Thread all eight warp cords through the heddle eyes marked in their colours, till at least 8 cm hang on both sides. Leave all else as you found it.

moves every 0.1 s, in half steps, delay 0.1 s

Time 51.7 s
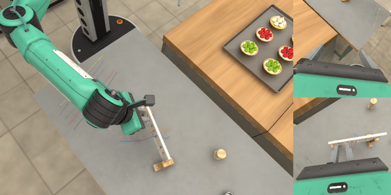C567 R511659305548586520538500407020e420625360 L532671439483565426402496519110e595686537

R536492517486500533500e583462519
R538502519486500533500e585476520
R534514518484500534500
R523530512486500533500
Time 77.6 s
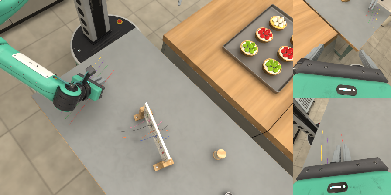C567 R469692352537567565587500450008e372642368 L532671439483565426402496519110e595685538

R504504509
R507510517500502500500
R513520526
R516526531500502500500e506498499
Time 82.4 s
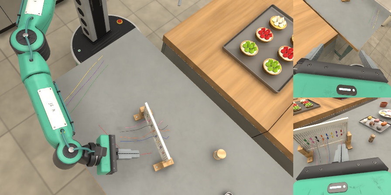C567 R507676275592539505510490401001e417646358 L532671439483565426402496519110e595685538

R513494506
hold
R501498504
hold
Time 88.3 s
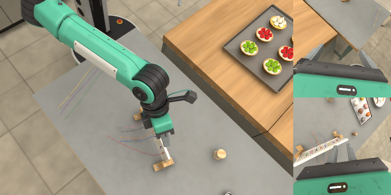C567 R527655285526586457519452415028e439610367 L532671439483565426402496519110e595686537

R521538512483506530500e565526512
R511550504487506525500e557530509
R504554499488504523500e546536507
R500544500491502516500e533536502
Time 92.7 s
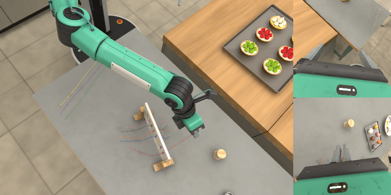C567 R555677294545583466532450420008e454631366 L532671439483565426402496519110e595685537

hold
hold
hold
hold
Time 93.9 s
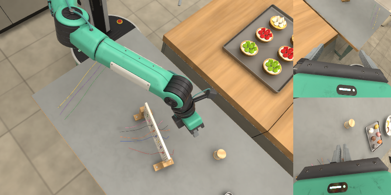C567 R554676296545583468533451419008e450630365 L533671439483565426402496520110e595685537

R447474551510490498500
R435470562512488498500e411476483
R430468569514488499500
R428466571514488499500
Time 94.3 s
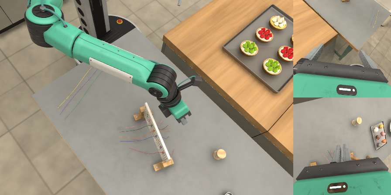C567 R541671308548585477539456419008e430624361 L532671439483565426402496520110e595685538

R428468571516486499500
R424476570516486499500
R420484569518484499500
R415492565520482498500e415514504
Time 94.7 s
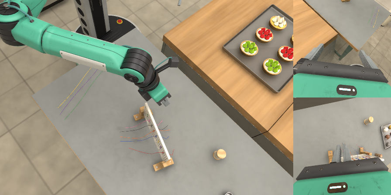C567 R527666321550586489545463419008e415624360 L532671439483565426402496520110e595685538

R412502562520482498500e418516508
R412512560520480498500
R411520556522480498500
R410526550522480498500
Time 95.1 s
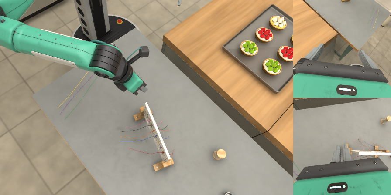C567 R508667334552585508556474421008e395628362 L532671439483565426402496520110e595686538

R409530548522478500500
R409532548524478499500
R409532546524480497500
R409532546522480498500
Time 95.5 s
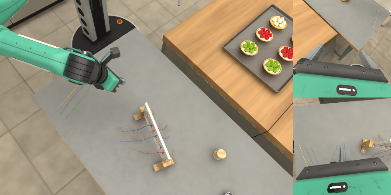C567 R486675344550581532568486428008e375637367 L532671439483565426402496520110e595686538

R409530546522478498500
R411530548522478498500
R413534545522480498500
R433542542520482498500
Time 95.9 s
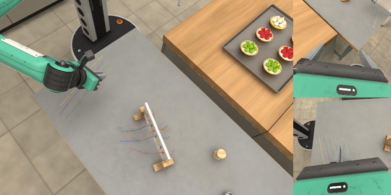C567 R469681352546574549577494437008e365642372 L532671439483565426402496520110e595686538

R456548535516484499500
R478542525512488500500
R492528514506492501500
R499512506
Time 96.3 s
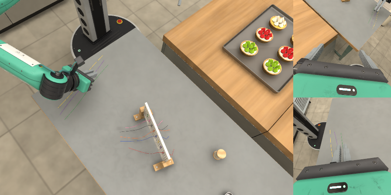C567 R461691358541568561583500444008e360644375 L532671439483565426402496519110e595686538

R501502504500500500500
hold
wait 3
R503496504
hold
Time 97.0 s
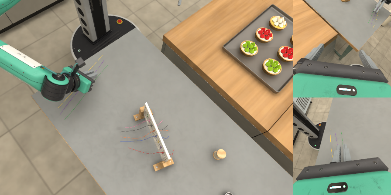C567 R461692359540568561583500445008e361645375 L532671439483565426402496520110e595686538

R503498504e507492495 Le500502500
hold
R500496502
hold
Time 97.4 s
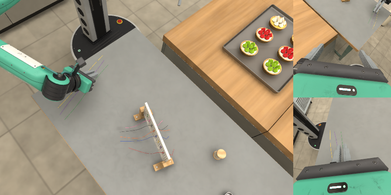C567 R461692359540568561583500445008e361644375 L532671439483565426402496519110e595686538

R501502506
R507508513
R512514522
R518522531
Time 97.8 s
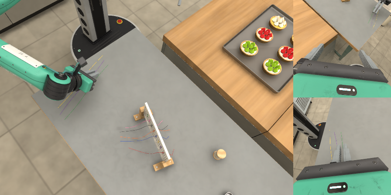C567 R463694361540568561583500445008e361644374 L532671439483565426402496519110e595686538

R519526535
R516526531
R510522522
R506516511
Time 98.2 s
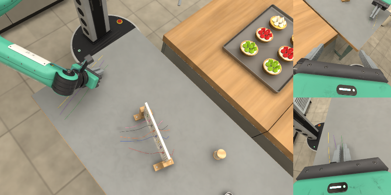C567 R466700367540568561583500445008e362645374 L532671439483565426402496519110e595686538

R501510506
hold
hold
R500500502500500500497
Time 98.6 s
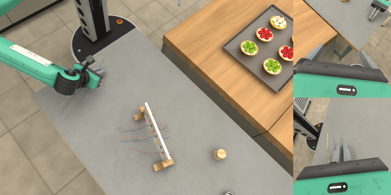C567 R466701367541568561583500445008e362645374 L532671439483565426402496519110e595686538

hold
hold
hold
R498492502
R498482500
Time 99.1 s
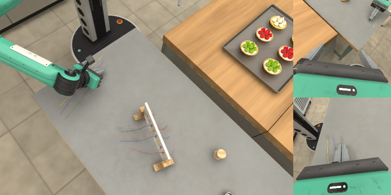C567 R466701367541568561583500445001e362645374 L532671439483565426402496519110e595686538

R500466500
R502454498
R502448498
R502450498
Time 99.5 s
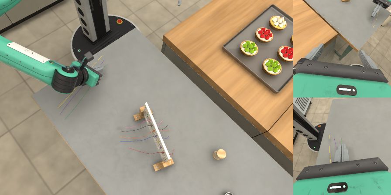C567 R466692366541568561583500445001e362644374 L532671439483565426402496519110e595686538

R502460500
R500472500
hold
R500494502
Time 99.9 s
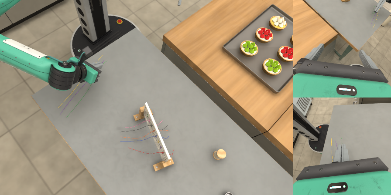C567 R466686366541568561583500445001e362643374 L532671439483565426402496519110e595686538

hold
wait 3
R504496491500502500500
R510494476500506500500
R520492453502514498500
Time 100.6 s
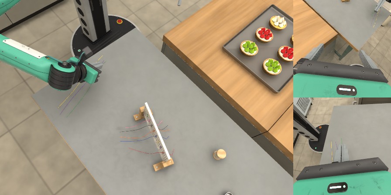C567 R467686365541568561583500444001e362643374 L532671439483565426402496519110e595686538

R529488431501518496500e528490484
R536486414503522495500e542488476
R541484405503526493500e544492475
R542484402503526493500e550494474
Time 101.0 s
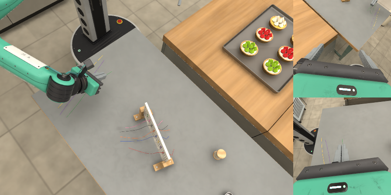C567 R474683348552565556574499433001e370641369 L532671439483565426402496519110e595686538

R540482403503526493500
R540482401503526493500
R540482401505526493500
R542482400505526493500
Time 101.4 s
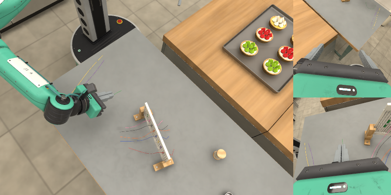C567 R483680326565560547560499420001e382641364 L532671439483565426402496519110e595686538

R543482404504526491500e573498476
R546484420504524491500
R550486441505522493500
R544490473503516495500
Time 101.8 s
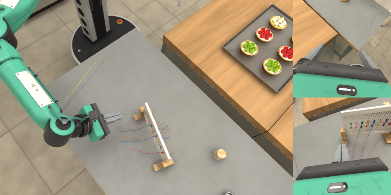C567 R491677308574554539547499412001e393641360 L532671439483565426402496519110e595686538

R532494496501510496500
R515496505
hold
R501498504500502500500
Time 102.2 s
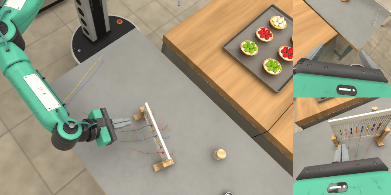C567 R498676304579552534539500408001e398641360 L532671439483565426402496519110e595686537

hold
hold
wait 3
R498496502
hold
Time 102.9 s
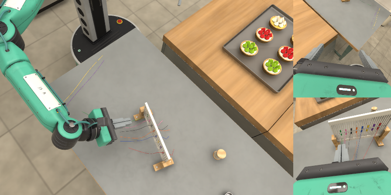C567 R498676304579551533539500408001e397642360 L532671439483565426402496519110e595686538

hold
hold
R507494507
R514492509
R517490513
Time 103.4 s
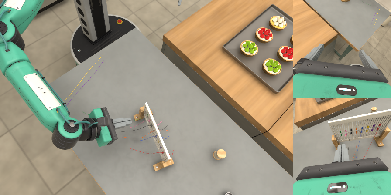C567 R499676305579551533539500408001e398641360 L532671439483565426402496519110e595686538

R517490513
R514494509
R511496506
R509498506
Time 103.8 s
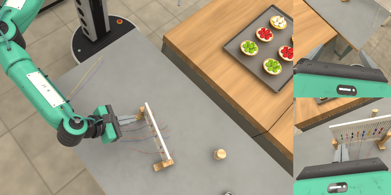C567 R502675306579552533539500408001e399641359 L532671439483565426402496519110e595686538

R507496507
hold
R501496504
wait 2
R509500506
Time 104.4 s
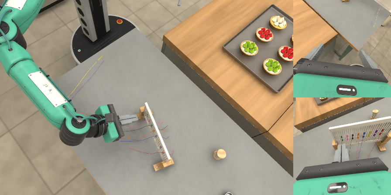C567 R503675307579551533539500408001e399641359 L532671439483565426402496519110e595686538

R516502509
R523502512
R525502512
R525506512
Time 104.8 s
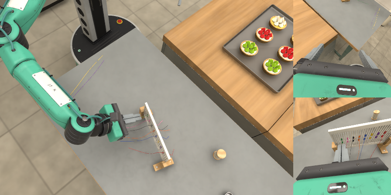C567 R508676308579551533539500408001e402641359 L532671439483565426402496519110e595686538

R523510512
R516510511
R512508508
R505504505
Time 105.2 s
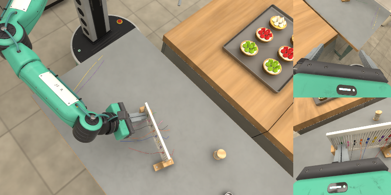C567 R512678310579551533539500408001e403642359 L532671439483565426402496519110e595686537

R503500504500500500508
hold
hold
hold
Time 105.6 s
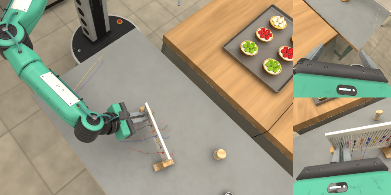C567 R512679310579551533539501408008e404643358 L532671439483565426402496519110e595686537

hold
hold
hold
R494488501497500505500
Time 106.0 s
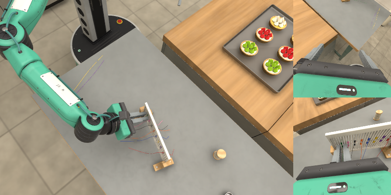C567 R512679310579551533539501408008e404643358 L532671439483565426402496519110e595686537

R487478498494500511500
R483464497490500520500e510460500
R483454497487500529500e517444503
R490448500486500533500
